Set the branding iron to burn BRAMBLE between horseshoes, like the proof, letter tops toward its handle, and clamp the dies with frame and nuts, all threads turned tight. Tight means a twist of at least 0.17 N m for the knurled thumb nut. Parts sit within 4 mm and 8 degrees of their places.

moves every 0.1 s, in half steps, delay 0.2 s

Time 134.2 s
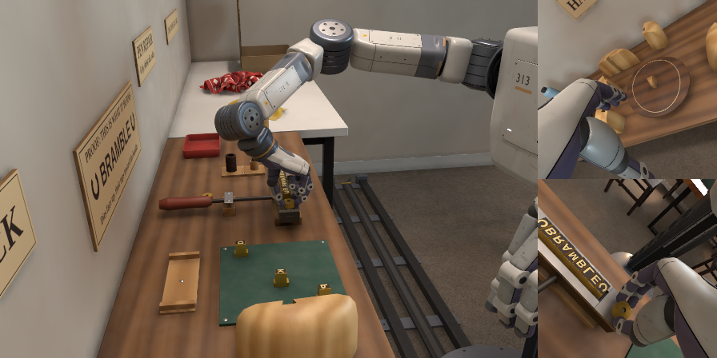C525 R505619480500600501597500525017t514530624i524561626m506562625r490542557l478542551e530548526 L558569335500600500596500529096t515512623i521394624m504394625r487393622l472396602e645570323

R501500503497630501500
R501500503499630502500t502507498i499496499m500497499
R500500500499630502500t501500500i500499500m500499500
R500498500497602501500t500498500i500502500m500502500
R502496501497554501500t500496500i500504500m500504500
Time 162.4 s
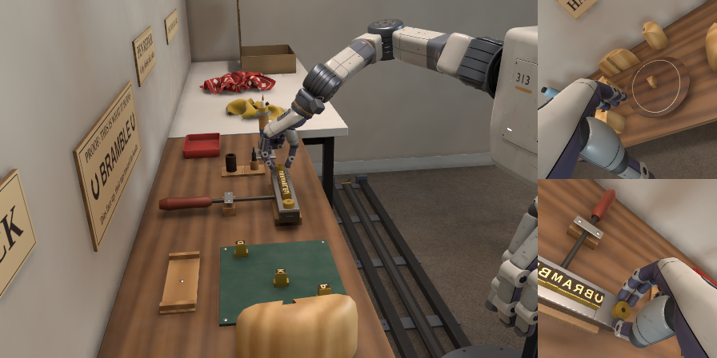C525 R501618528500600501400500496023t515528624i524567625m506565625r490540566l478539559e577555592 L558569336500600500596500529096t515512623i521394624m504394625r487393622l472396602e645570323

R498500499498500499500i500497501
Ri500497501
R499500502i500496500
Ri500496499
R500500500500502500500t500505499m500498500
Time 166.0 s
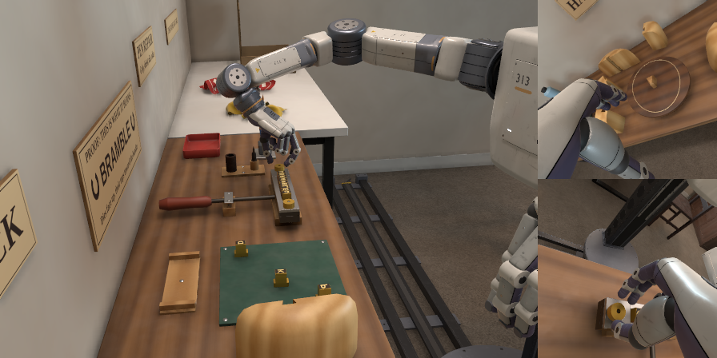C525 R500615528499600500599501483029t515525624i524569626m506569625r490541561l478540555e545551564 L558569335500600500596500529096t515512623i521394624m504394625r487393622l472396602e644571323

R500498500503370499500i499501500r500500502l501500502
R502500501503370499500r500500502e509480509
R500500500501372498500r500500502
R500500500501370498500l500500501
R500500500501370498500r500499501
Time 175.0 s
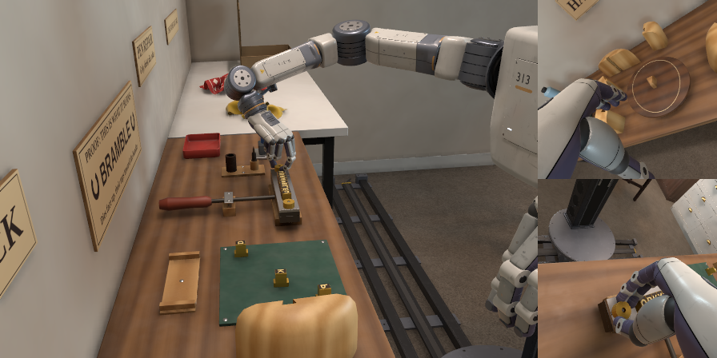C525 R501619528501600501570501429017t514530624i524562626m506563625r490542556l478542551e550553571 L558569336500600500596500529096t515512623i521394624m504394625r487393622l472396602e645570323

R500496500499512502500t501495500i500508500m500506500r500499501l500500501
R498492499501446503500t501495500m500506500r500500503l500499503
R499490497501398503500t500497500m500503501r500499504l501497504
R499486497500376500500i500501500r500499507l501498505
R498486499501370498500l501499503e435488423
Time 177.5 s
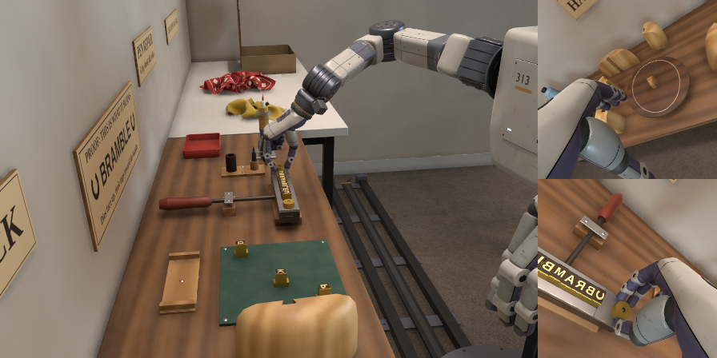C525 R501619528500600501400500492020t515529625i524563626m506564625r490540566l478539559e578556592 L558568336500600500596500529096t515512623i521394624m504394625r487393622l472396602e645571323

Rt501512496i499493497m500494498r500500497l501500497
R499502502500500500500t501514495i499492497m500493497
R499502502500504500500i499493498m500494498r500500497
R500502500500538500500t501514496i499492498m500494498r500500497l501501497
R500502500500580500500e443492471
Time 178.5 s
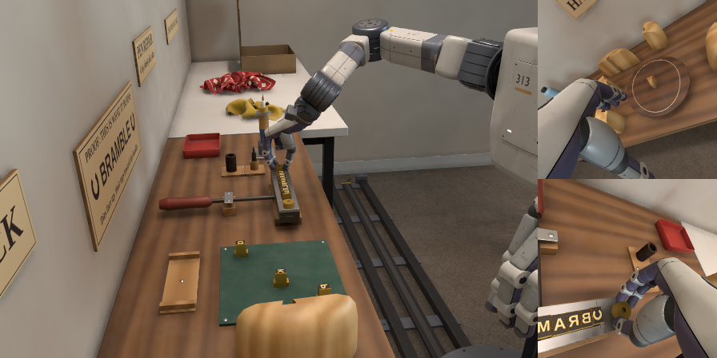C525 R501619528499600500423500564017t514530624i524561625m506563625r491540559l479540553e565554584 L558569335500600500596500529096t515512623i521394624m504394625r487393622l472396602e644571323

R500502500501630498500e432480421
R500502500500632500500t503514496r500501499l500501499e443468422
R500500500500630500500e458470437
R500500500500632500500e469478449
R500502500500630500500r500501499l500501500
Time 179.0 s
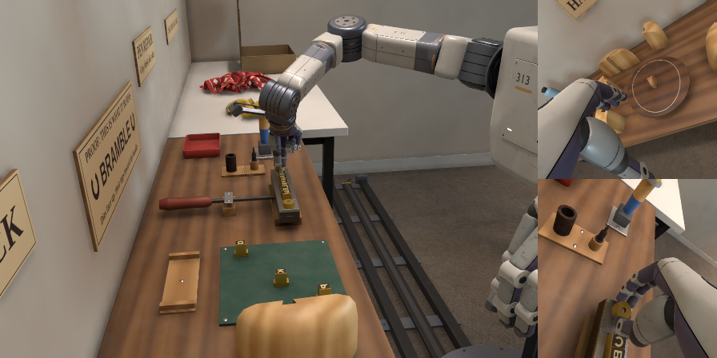C525 R500619528500600500523500597017t515530624i524562625m506563625r490541557l479541551e545549565 L558569335500600500596500529096t515512623i521394624m504394625r487393622l472396602e645570323

R500500500500630500500
R502502501498630499500
R500502500497630501500e513514524
R500500500499630502500
R500500500500630500500
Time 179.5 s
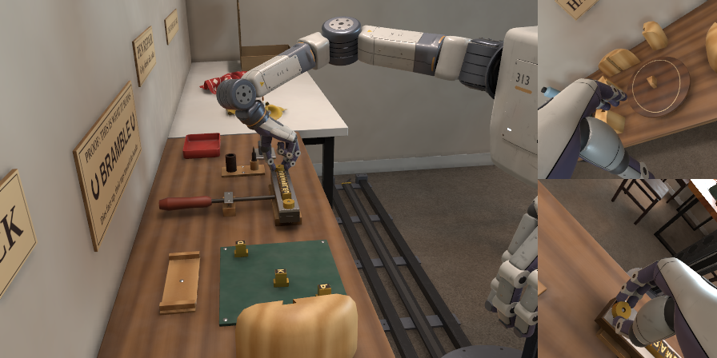C525 R500619528500600500598500522017t515530624i524562625m506562625r490542556l478542551e541550559 L558569336500600500596500529096t515512623i521394624m504394625r487393622l472396602e645571323

R500502500500630500500t502513497r500501500
R500502500499630502500t501506498i499497499m500497499
R502500501499628502500t500499500i500501500m500501500r500499500
R500498500497598501500t500498500i500502500m500503500r500499500
R500498500t500496500i500505500m500505500
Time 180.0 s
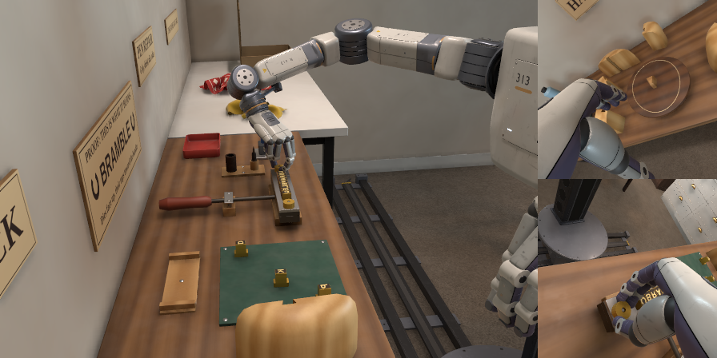C525 R501619528500600501563501422018t515529624i524562625m507562625r490543556l478542551e552552573 L558569336500600500596500529096t515512623i521394624m504394625r487393622l472396602e644571323

R498496499500482500500t500495500i500507500m500505500r500499502l500499502
R498492499502424501500i500507500r500499504l501498503
R499488497500386500500t500498500i500503500l501498506
R501484498500372500500r500499506l500500504
R501488498501368498500l500500503e438484422
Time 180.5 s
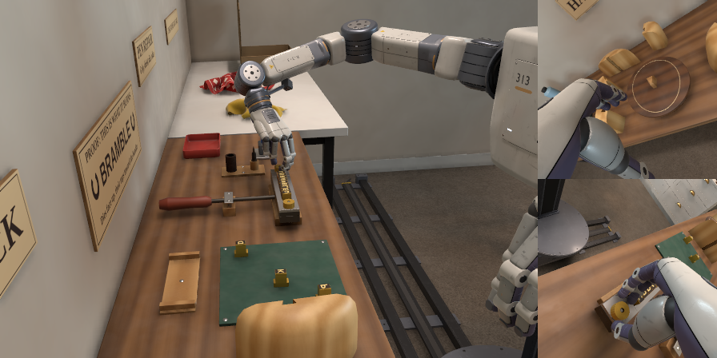C525 R500618528499600500562501422031t515524624i524570626m507569625r490541559l478540554e556553577 L558569336500600500596500529096t515512623i521394624m504394625r487393622l472396602e644571323

R500492500503368499500r500500504l500500502e452482434
R500496500503368499500r500500502e466480447
R500498500501368498500r500500502l500500501e479468461
R500500500503368499500l500500501
R500498500503368499500e503466495
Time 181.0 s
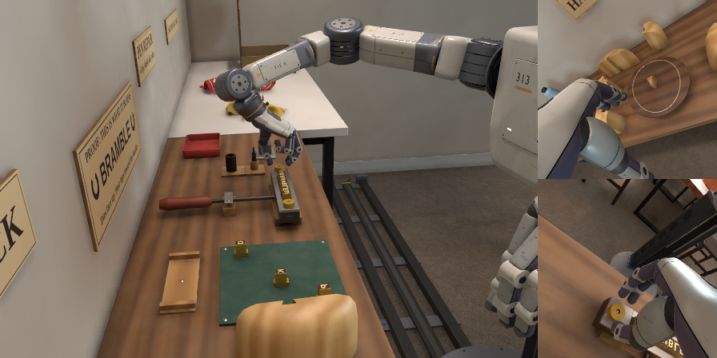C525 R501616528499600500598501521031t514524624i524570626m507569625r490540565l478540558e543550561 L558569335500600500596500529096t515512623i521394624m504394625r487393622l472396602e645570323

R500500500503368499500
R500500500500370500500l501499501
R502500501500370500500
R502500501500372500500
R500500500503372499500
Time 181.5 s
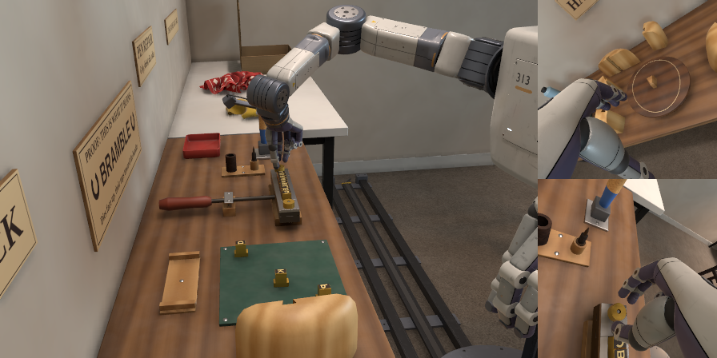C525 R500616528500600500523500597031t514524624i524570626m507569625r490540566l479539559e544543561 L558569335500600500596500529096t515512623i521394624m504394625r487393622l472396602e645570323

R500500500500370500500
R500504500500370500500e588544593
R502510501500370500500i500498500m500499500
R501516503500376500500t501505500i500494500m500495500
R499516502499380502500
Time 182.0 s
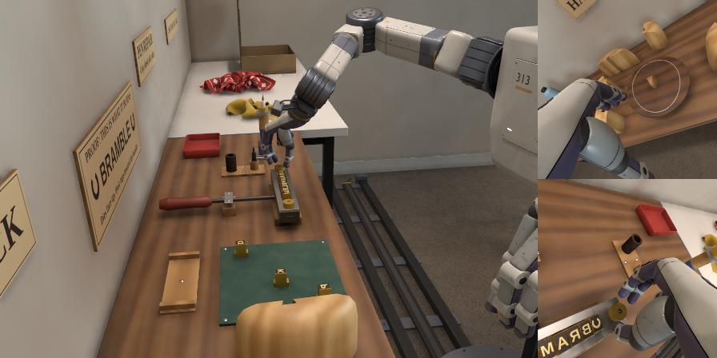C525 R501616527501600500423501564031t514524624i524570626m507569625r490540566l479539560e559546579 L558569335500600500596500529096t515512623i521394624m504394625r487393622l472396602e645570323

R498512504499402502500i500494500m500495500
R498506504499444502500t500504500i500494500m500495500
Ri500494500m500501500
Rt499500500i499498499m500499500
Rt500506498i499497498m499497498r500500499l500500499
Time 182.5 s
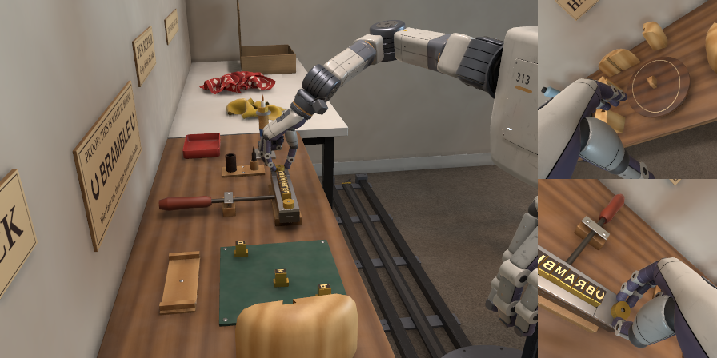C525 R501619528500600501400500492019t515528624i524562626m507563625r490540566l479539560e578556593 L558569336500600500596500529096t515512623i521394624m504394625r487393622l472396602e645570323

Rt501510497i499495498m499495498r500500497l500500497
hold
R499502502m500496499r500500497l501500497
R501502503i499494498r500500497l501501497
hold
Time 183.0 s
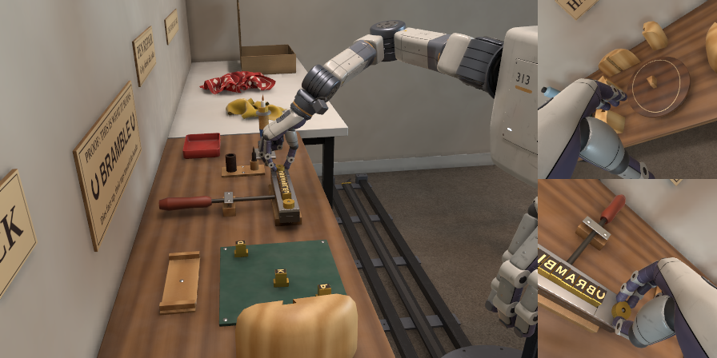C525 R501619528500600500400500492018t515530624i524562626m506563625r491540563l479539557e579556593 L558569335500600500596500529096t515512623i521394624m504394625r487393622l472396602e645570323

Rt501510498m500496499r500500497l500500498
Rt501511497i498493498m500495498r499500497l500500498
Rt501513497i498492498m500494498l500500498
R499502502500502500500r500501498l500501498
R499502502500532500500r500501498
R499502502500572500500l500501499e450492475
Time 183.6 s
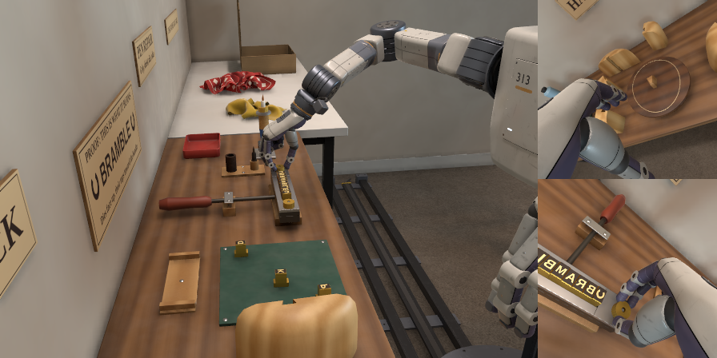C525 R501619528500600500400500492017t516530624i524562625m506563625r490540559l479540553e579556593 L558569335500600500596500529096t515512623i521394624m504394625r487393622l472396602e645570323

R499504502500604500500
R499504502500620500500t500512496r500501499l500501499
R499502502500628500500
R499504502501630498500
R500502500501630498500t501513496m500495498r499502499e413486414
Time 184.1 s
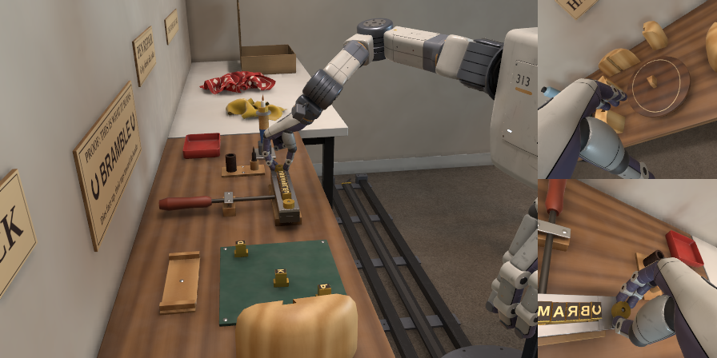C525 R501619528500600499414500551017t515530624i524562626m506562625r490541557l478541552e566553585 L558569335500600500596500529096t515512623i521394624m504394625r487393622l472396602e644571323

R502502501501630498500e428484420
R502502501501630498500e442474424
R502502501501632498500e453476432
R500502500500632500500
R500502500500630500500e479508470
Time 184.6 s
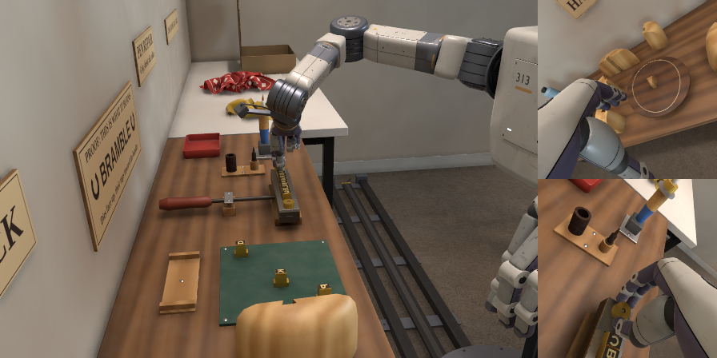C525 R501619528500600500507500600017t515529624i524561625m507562625r490543556l478542551e546549566 L558569335500600500596500529096t515512623i521394624m504394625r487393622l472396602e644570323

R502502501500628500500
R500502500500628500500
R500502500498630499500
R500502500497632501500
R499502502499630502500e539510555
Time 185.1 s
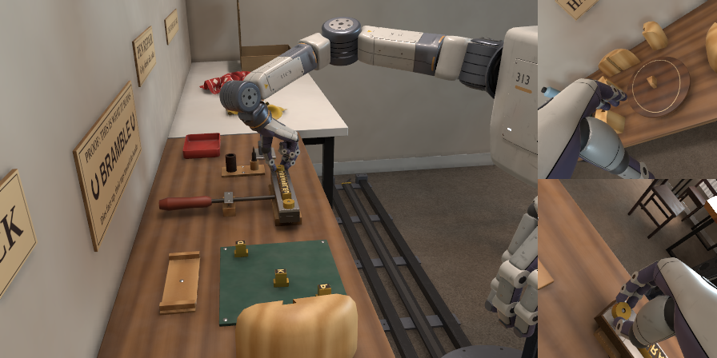C525 R501619528500600501593500538017t514529624i524561625m507562625r490543556l478542551e541551559 L558569335500600500596500529096t515512623i521394624m504394625r487393622l472396602e645570323

R500502500499630502500
R500502500499630502500t502508498i499496499m500497499
R499502502499632502500t501501500i500499500m500499500
R499500502499608502500t500498500i500502500m500502500
R499500502499560502500t501496500i500504500m500504500
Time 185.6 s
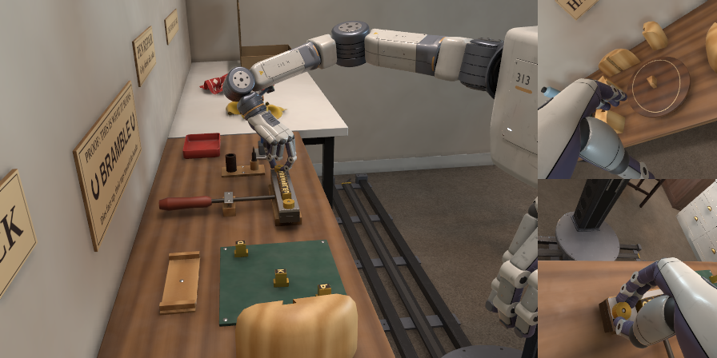C525 R501619528500600501575500433017t514529624i524561625m507562625r490543556l478542551e551554572 L558569335500600500596500529096t515512623i521394624m504394625r487393622l472396602e645571323

R498496499499500502500t501494500i500509500m499505500r500499502l500499501
R496492498501440503500t501496501i500508500m499505500r500498504l500499504
R496488498501402503500i500505500m499504500r500499503l500499503
R498484499500384500500i500501500m500501500r500499506l501499505
R500486500500380500500t500501500e439486429
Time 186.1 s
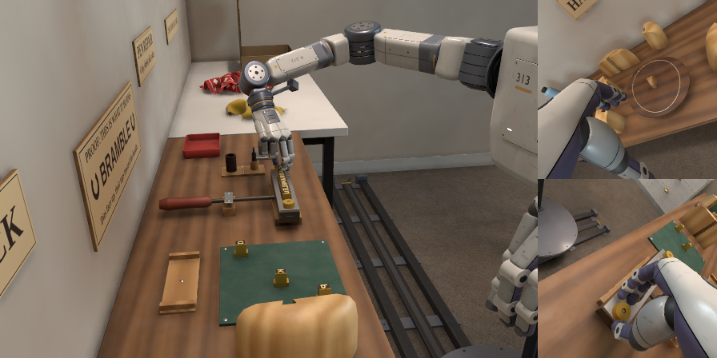C525 R501618528500600500550500413030t514524624i524569626m506568625r490542557l478541552e557555579 L558569336500600500596500529096t515512623i521394624m504394625r487393622l472396602e645571323

R500492500500380500500r500500504l500500503e450480435
R500496500500380500500r500500502l500500502
R501498498503380499500r500500502e473474455
R500498500503378499500
R500498500502380501500l501500501e490470479
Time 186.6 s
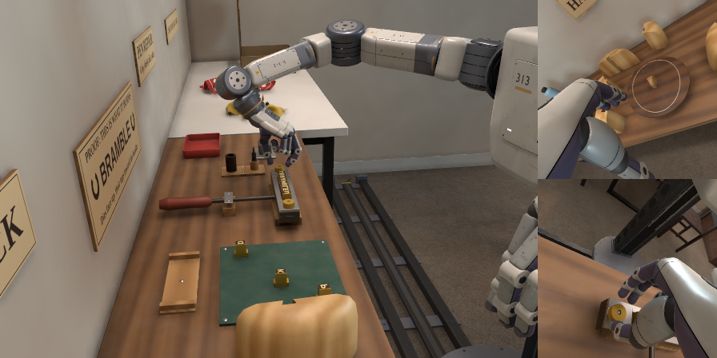C525 R501616528499600499600501494031t515524625i524570626m506569625r490541564l478540558e544552563 L558569335500600500596500529096t515512623i521394624m504394625r487393622l472396602e644571323

R500500500500382500500r500499501
R500500500500382500500
R500500500503382499500l500499501
R500500500502382501500e526482533
R500502500500380500500
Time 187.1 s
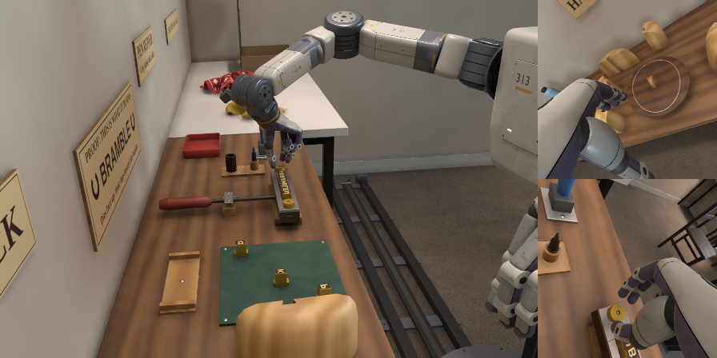C525 R501616528500600500556501583031t515524625i524570626m506569625r490540566l479540559e543546560 L558569335500600500596500529096t515512623i521394624m504394625r487393622l472396602e644571323

R500508500500382500500
R500514500500382500500t500506500i500494500m500495500
R500518500500382500500
R502514501500402500500t500506500i500494500m500495500e566540569
R502508501502444501500t500505500i500493500m500495500e541534543
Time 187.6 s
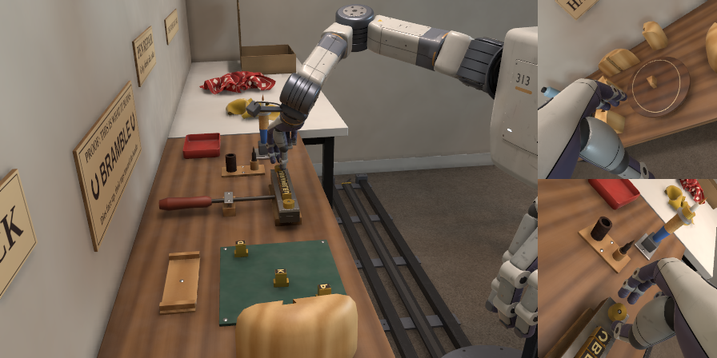C525 R501617528500600500459500591029t515525625i524569626m506569625r490540566l478539560e552544572 L558569335500600500596500529096t515512623i521394624m504394625r487393622l472396602e644571323

Rt500499500i500498500m500495500
Rm500495500
Rt501508498i499495498m500499499l501500499
Rt501515496i498493498m500497498r500501498l501501498
R500502500498510499500t502523493i498489497m500493496r500500497l501500497
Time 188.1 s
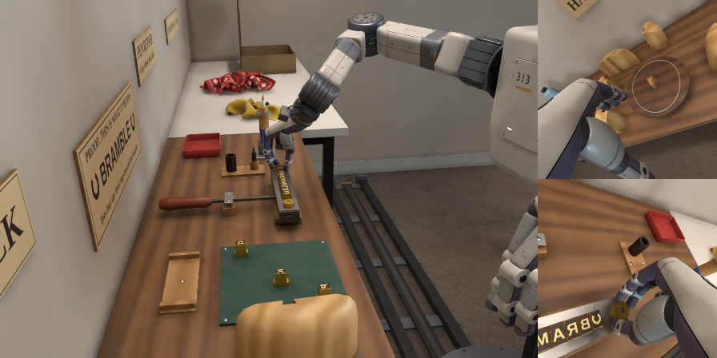C525 R501619528500600501423499564020t515527625i524563626m506562626r490540566l478539560e561550581 L558569336500600500596500529096t515512623i521394624m504394625r487393622l472396602e645570323

R500502500498526499500r500500497l501500497
R500502500500554500500t502520494r500500497l501500497
R500502500500580500500m499493497r500500497
R499502502500596500500t504521493i498489496m499492497r500500497l500500498e442488438
R499502502501602498500t505522492i498489496m499491496r500500497l500500498
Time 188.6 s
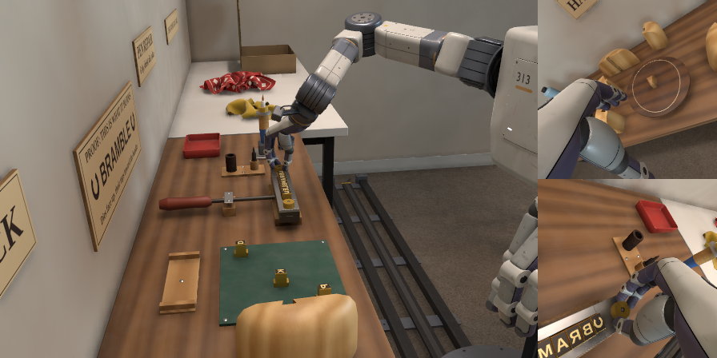C525 R501619528500600500436500577017t514530624i524562626m507562625r490540563l479539556e557549578 L558569336500600500596500529096t515512623i521394624m504394625r487393622l472396602e645570323

R499500502501602498500t506525491i497488496m500490496l500500498
R500500500500600500500t506527490i497487496r500501497l500501498e463504453
R501500503500588500500i497487495m499489495l500501498e471496459
R501500503500572500500t507527490m499489495
R502500501500562500500t508527490r500501499l500501499
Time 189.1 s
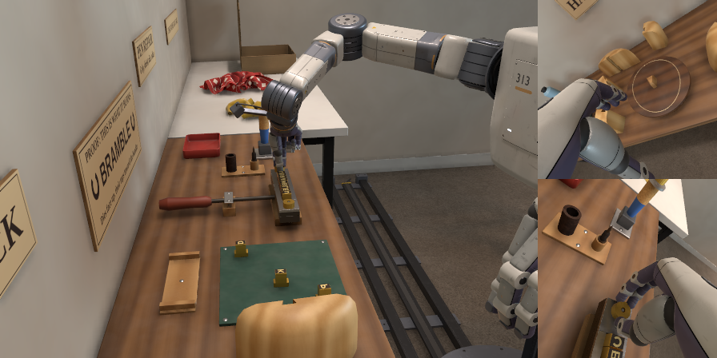C525 R501619528500600500515500599016t512531624i524561626m507562625r490540559l479540553e545548564 L558569335500600500596500529096t515512623i521394624m504394625r487393622l472396602e644571323

R502500501500560500500e490498484
R502500501500558500500e491486482
R502500501500558500500t511527490r499501499l500501499
R502500501500546500500
R502500501498532499500
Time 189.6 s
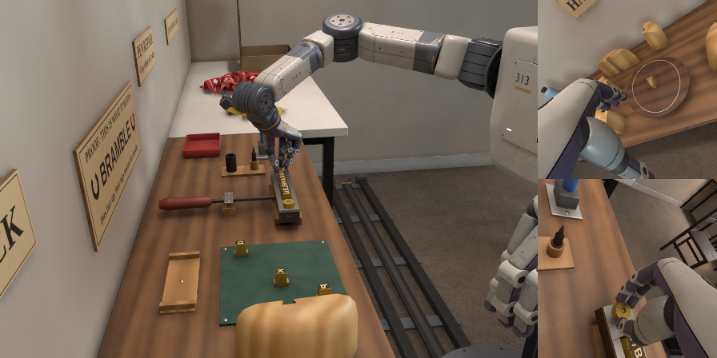C525 R500619528500600501566500575015t510531624i524560625m506562625r490541557l478541551e542547559 L558569336500600500596500529096t515512623i521394624m504394625r487393622l472396602e644571323

R502500501498522499500t514527490r500501500
R502500501499520502500
R502500501499520502500
R501500503499520502500t515527489i496487495
R498500504500520500500
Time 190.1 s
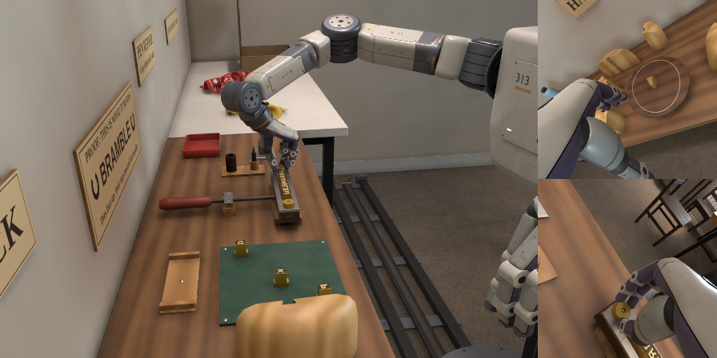C525 R501619528500600500584500554015t509531624i525561625m506561625r490542556l478542551e541548558 L558569336500600500596500529096t515512623i521394624m504394625r487393622l472396602e644571323

R498500504500520500500t516527490i497486495
R498500504500520500500
R499500506499520502500
R499500506499520502500t517526489i496484494
R499500506500522500500
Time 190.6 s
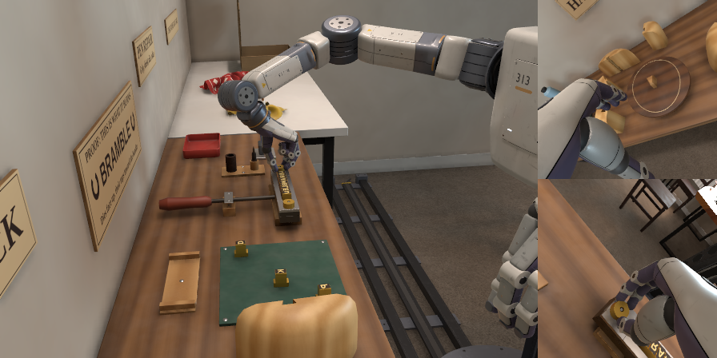C525 R501619527500600500592499539014t510532624i525562625m506560624r490543556l478542551e541549558 L558569335500600500596500529096t515512623i521394624m504394625r487393622l472396602e644571323

R499500506502534501500
R499500502500498500500m500493497
Ri497483494m500497499
hold
Rt515525490i497481493
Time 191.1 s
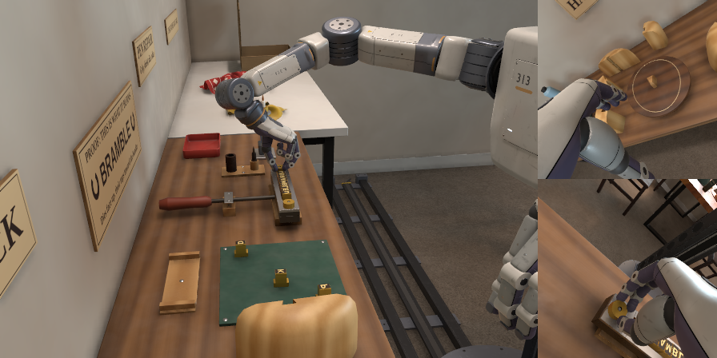C525 R501619526501600500597499524011t511533624i524563626m506556622r490543556l478542551e541550559 L558569335500600500596500529096t515512623i521394624m504394625r487393622l472396602e644571323

hold
Rt512522492i497483494m500499500
R499502511t506509498i498493498
R498500513501502503500t500499500i500501500m500501500
R496498513501500503500t500498500i500503500m500503500
R496496512501496503500t501496499i500505500m500505500
R497494510501480503500t503493500i500508500m500511501r500500503l500499503
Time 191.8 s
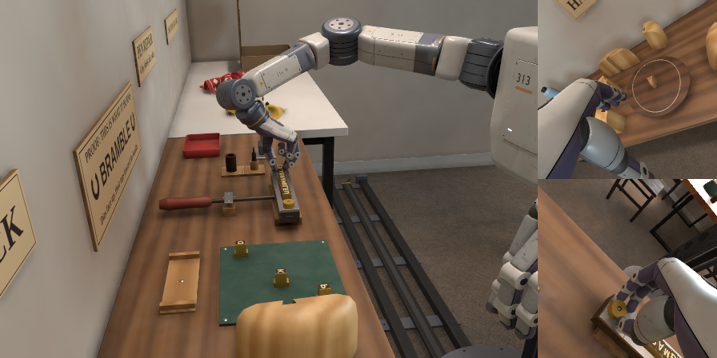C525 R501619527501600500596500529014t511531624i524564626m506556623r490543556l478542551e541550559 L558569335500600500596500529096t515512623i521394624m504394625r487393622l472396602e644571323

R497492505501462503500t504493500i500504500m501512502r500499504
R499494502500450500500m501510502r500498507l501498506
R501496498500446500500t502499500i500499499m501504501l501499503
R501504498500444500500m500500501r500501503
R498510499500446500500t500504501i500494500m500497501r500500504l501499504e501488498
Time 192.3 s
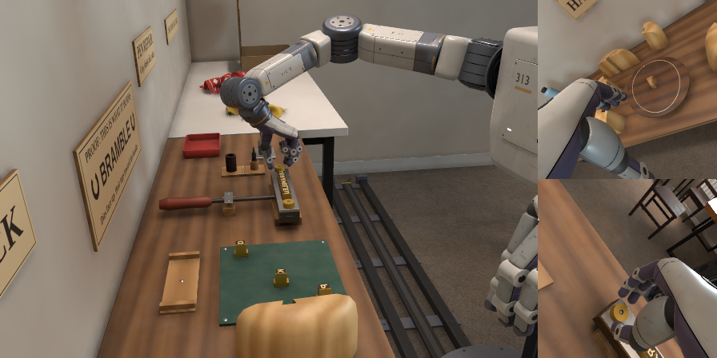C525 R501617528500600500585500553033t515523624i524570626m506570625r490541562l478540555e542549559 L558569336500600500596500529096t515512623i521394624m504394625r487393622l472396602e644571323

R499512502500464500500i500495500m500496500r500499503
R500506500t500504500i500495500m500495500
Rt500505500i500494500m500494500l500500501
Rt500505500m500495500
Rt499500500i500494500m500495500
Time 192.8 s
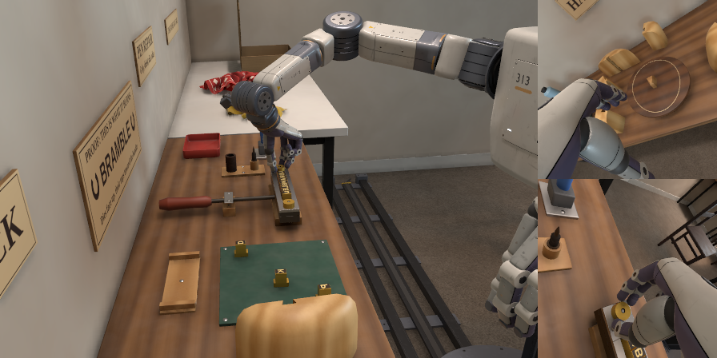C525 R501619528500600500565500576023t515527625i524564625m507566625r490540566l479539560e542547559 L558569335500600500596500529096t515512623i521394624m504394625r487393622l472396602e644571323

Rt500499500i499499500m500494500
Rt501510497i499494498m500496498r500500499l500500499
R498500499500504500500t502521494i498491497m499493496r500500497l500500497
R498500499500508500500t502526492i498488496m499491495l501500497
R500500500500516500500t503524492r500500497
R500500500500528500500m500489495r500500497l501501497
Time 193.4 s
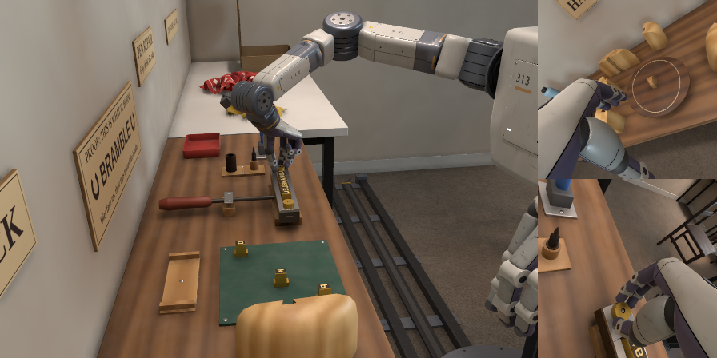C525 R501619528500600500567500575017t515529624i524561626m506562625r490540564l479539558e542547559 L558569336500600500596500529096t515512623i521394624m504394625r487393622l472396602e644571323

R500500500500538500500t504523492i497487495
R500500500500542500500t505526490i497486495m499487494r500500497
R501500498500544500500t507526491r500500497l500500498
R501500498500544500500t509526491i497487495l500500498
R503500499500540500500t511526491r500501497l500500498
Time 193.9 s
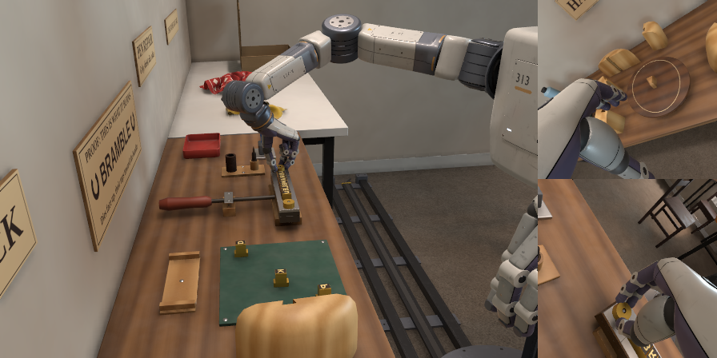C525 R500619528499600500584500554016t510530624i524559625m506563625r490540560l479540554e541548558 L558569336500600500596500529096t515512623i521394624m504394625r487393622l472396602e644571323

R503500499500528500500
R502500496498520499500
R501498498498516499500r500501499l500501499
R501498498499514502500
R501500498499514502500
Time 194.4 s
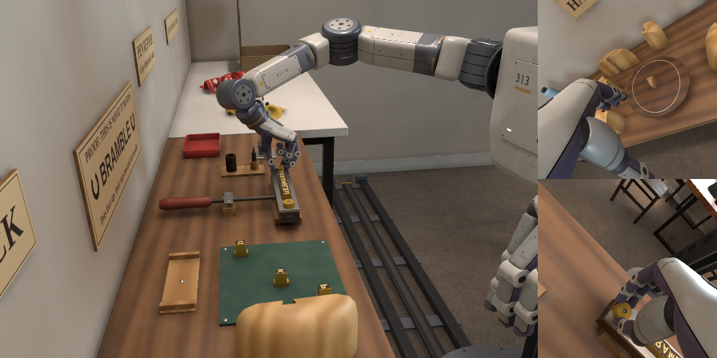C525 R500619528500600500595500530015t512530624i524559625m506562625r490541557l479540552e541550559 L558569336500600500596500529096t515512623i521394624m504394625r487393622l472396602e644571323

R502500496500518500500t511526490r499501499l500501499
R502500496500528500500
R501500498500532500500
R501498498498522499500
hold
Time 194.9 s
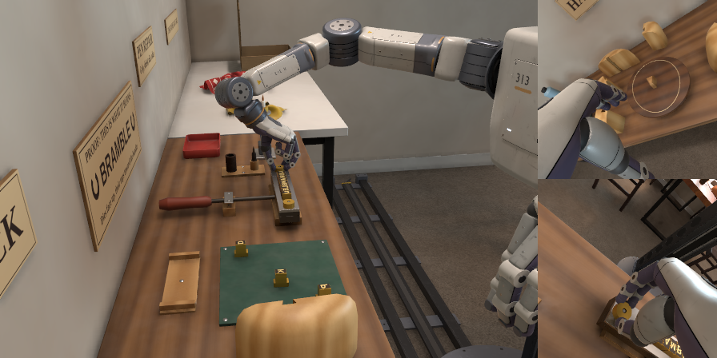C525 R500619528500600501599500514015t511530624i524559625m506562625r490542556l478542551e542551560 L558569336500600500596500529096t515512623i521394624m504394625r487393622l472396602e644571323

R501500498500498500500
Rt513527490r500501500
hold
hold
hold
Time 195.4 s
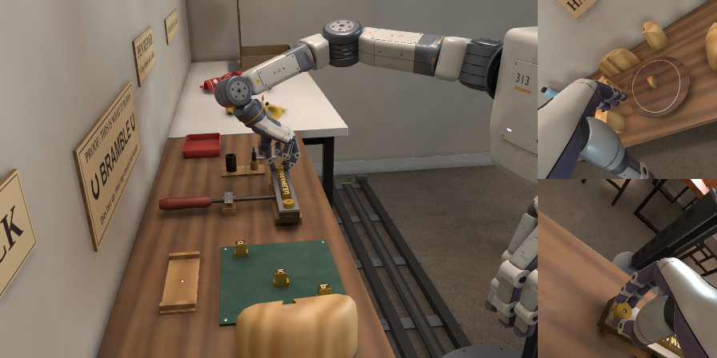C525 R501619528500600501600500509016t511530624i524559625m506563625r490543556l478542551e542551561 L558569336500600500596500529096t515512623i521394624m504394625r487393622l472396602e644571323

Rt510519494i498491497m500490496
Rt503506499i499497499m500497499
Rt500499500i500501500m500501500
Rt500497500i500504500m500503500
Rt501495500i500507500m500505500
R500500500t503493500i500511500m500509500r500500503l500499501
Rt504495500i499509500m500505500r500499504l501498505
Rt503498500i499504500r500498507l500499504
Rt502501500l501499506
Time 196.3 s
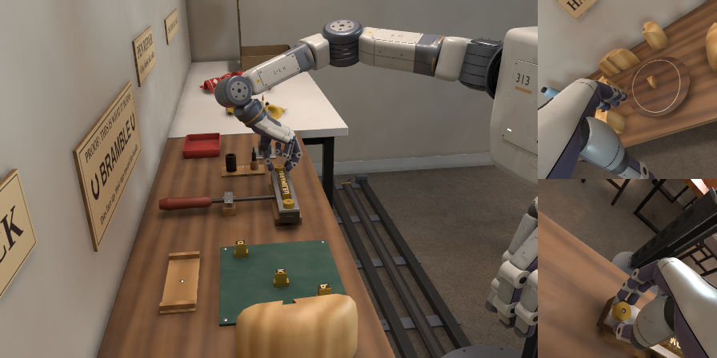C525 R501619528500600500600500509031t512523624i524569625m506570626r490543557l478541551e542551561 L558569335500600500596500529096t515512623i521394624m504394625r487393622l472396602e644571323

Ri500499500r500500503
R500496500r500500502l501499504
R500476500r500500502l500500502
R502454496500496500500t500493500i500507500m500507500
R507434486500484500500t500481500i500519500m500519500
